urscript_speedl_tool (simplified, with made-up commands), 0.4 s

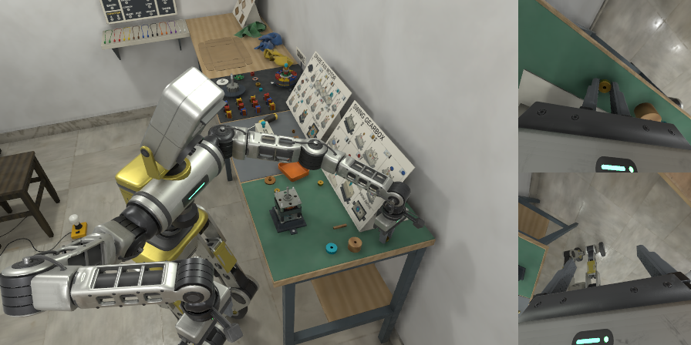R -137 763 347, 0 100 0, -50 0 -87, 110. L 379 1035 794, 0 100 0, -79 0 -61, 21. Base. Camera 1055, -3 67 74, 100 5 0

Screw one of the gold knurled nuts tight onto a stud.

right: speedl(in_tool([0.000, 0.000, 0.000, 0.00, 0.00, 0.00]), a=5)
right: rq_move(0)
left: speedl(in_tool([0.000, 0.000, -0.062, 0.00, 0.00, 0.00]), a=5)
left: rq_move(255)
set_base([0.000, 0.000, 0.000])
